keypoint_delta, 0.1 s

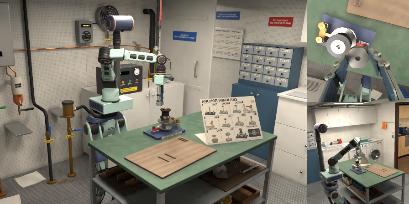R 57 539 1893, 1 100 -1, -29 -1 -96, 51. Base. Camera 1640, 1 28 96, 100 -3 0

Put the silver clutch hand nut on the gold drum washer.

R505503509497500494503501513
